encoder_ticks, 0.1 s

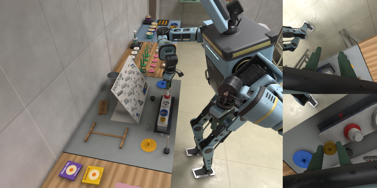R joints 101 31 -97 124 -101 85 -53, 351 -95 125, 0 -1 -100, 56 83 -1, 31. L joints 147 99 -107 140 103 -108 -17, 255 403 278, -1 0 -100, 88 48 -1, 41. Torso joints 468. Base. Camera 630 904 916, -7 -76 -64, -99 11 -3
3200,2405,948,3454,901,3017,1445,31,3716,3174,834,3645,3224,822,1854,41,468,0,0,2048

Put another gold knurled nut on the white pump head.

3187,2404,941,3444,891,3009,1438,23,3716,3174,834,3645,3224,822,1853,41,468,0,0,2048
